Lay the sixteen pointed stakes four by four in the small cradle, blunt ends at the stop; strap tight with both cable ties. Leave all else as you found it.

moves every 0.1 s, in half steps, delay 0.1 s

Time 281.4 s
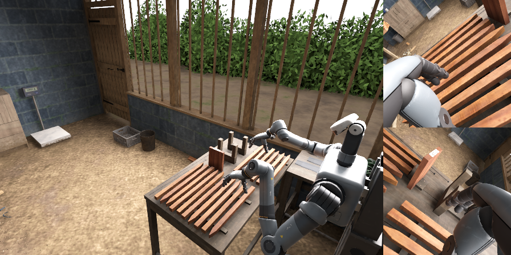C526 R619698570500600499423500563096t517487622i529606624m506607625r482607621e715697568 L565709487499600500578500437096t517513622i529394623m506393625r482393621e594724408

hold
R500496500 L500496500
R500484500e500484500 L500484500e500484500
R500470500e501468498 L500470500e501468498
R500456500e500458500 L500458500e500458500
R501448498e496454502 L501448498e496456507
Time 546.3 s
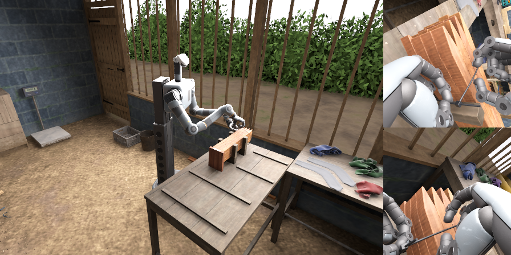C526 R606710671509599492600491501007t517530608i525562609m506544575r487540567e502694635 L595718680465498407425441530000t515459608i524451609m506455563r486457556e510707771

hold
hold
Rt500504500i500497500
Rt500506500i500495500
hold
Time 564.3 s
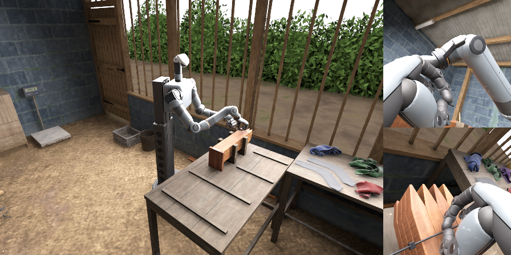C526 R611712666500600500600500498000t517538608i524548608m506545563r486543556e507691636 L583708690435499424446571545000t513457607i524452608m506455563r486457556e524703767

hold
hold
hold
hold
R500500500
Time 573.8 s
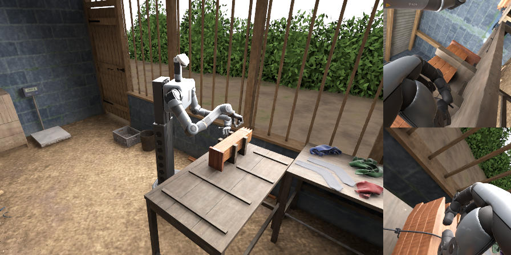C526 R603707674528592472580494560000t517536608i525557609m506544574r487540566e502690624 L584744689509567427535567566000t513457607i524452608m506455563r486457556e514706773

R472534524465492469500t500503500i500495500
R473534525464492468500t500504500i500496500
R474534524464494468500t500504500
R476534522465494469500t500500499
R483538515469494474500t501503498i500496498
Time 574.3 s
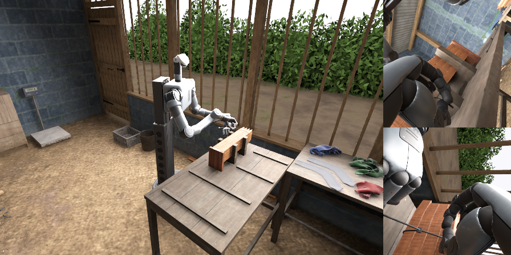C526 R597715680554566448574493567000t517539608i524552609m506544574r487540566e493696625 L584744689509567427535567566000t513457607i524452608m506455563r486457556e514706773

R494540506474494478500m500500497r500500498
R503532495485496487500t501505498i500495497r500500497
R509520489t500502499i500498499m500500497
R511512491t500502499m500500497r500500497 L497498501499504504500
R507508493500500500500m500500497 L495496504499506512500
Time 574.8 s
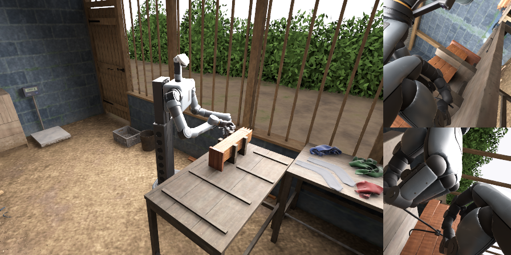C526 R597723679563550441571494570000t517539607i524550609m506544571r487540563e489697626 L584744689508567427535567565000t513457607i524452608m506455563r486457556e514706773

R506506494r500501498 L496494507498510521500
R506506494 L493492507498512525500
R509508494 L493492507498512528500
R510508492 L494492508497512529500
R511508491t501505498i500496497 L497492505497512529500
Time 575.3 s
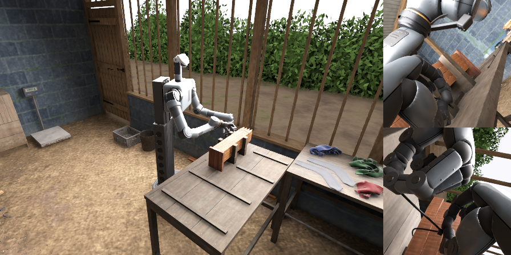C526 R599725678563550441571494570000t517539607i524550609m506544569r487541561e490697626 L582742691487566426526575561000t513457607i524452608m506455563r486457556e519704773

R512508489t501508496i499493495m500500498r500500499 L498492503499512531500
R511508488t501505498i500495497m500500497r500501498 L498490503499512531500
R511506488t501503499i500497499m500500498 L497490505497510529500
R512504489m500500501r500500499 L497492505497508529500
R512504489r500499501 L498492503498506528500
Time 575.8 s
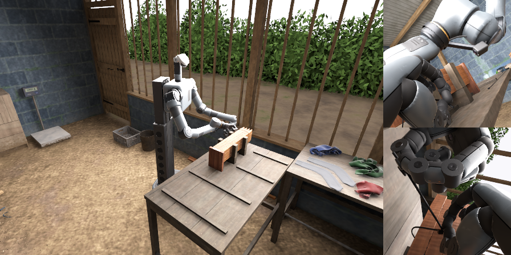C526 R601727676563550441571494570000t517540607i524550608m506544566r487542559e491697626 L580739692462556427510581557000t513457607i524452608m506455563r486457556e527702769

R509504489e507494493 L498494503499506523500
R507502490m500500501 L496496502499504516500
R506502492r500500501 L497498501500502507500
hold
hold
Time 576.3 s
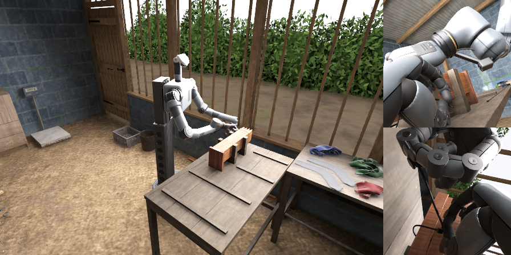C526 R602727675563550441571494570000t517540607i524550608m506544568r487541561e492696625 L580737692451549428499583556000t513457607i524452608m506455563r486457556e531700767

R503500495
hold
L497502501500500500500
L496502502501500503500
L496500502
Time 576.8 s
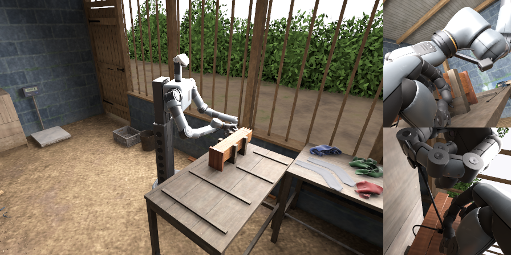C526 R602727675563550441571494570000t517540607i524550608m506544568r487541561e492696625 L580737692450548428499583556000t513457607i524452608m506455563r486457556e531700767

L495500504501500503500
L495500504501500503500
L495498504502500504500
L493498503502500504500
L492498504501500506500
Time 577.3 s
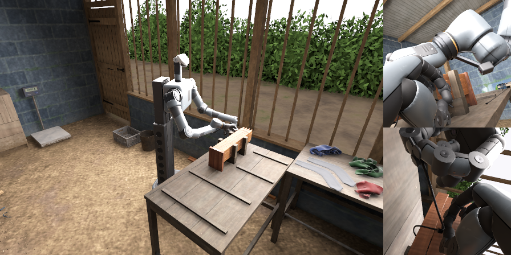C526 R602727675563550441571494570000t518540607i524550608m506544568r487541561e492696625 L579736693449547429496582557000t513457607i524452608m506455563r486457556e530700768

L494498506501500506500
L494496506501500506500
L492496504501500506500
L491496506501500506500
L491496506503500507500
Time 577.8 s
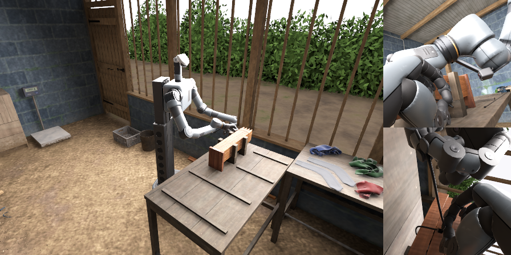C526 R602727675563550441571494570000t518540607i524550608m506544568r487541561e492696625 L578734694446545429491581558000t513457607i524452608m506455563r486457556e529701769

L490496508503500507500
L489498509501500506500
L489500509
L489500509502500501500
L486500510
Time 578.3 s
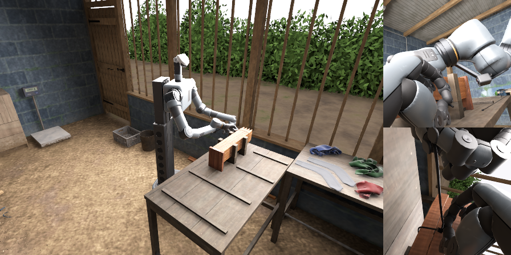C526 R602728675563550441571494570000t518540607i524550608m506544568r487541561e492696625 L576733695444543430487580559000t513457607i524452608m506455563r486457556e527702771

R500500500500500500500 L500500500500500500500
L502502497t506494497
hold
hold
hold
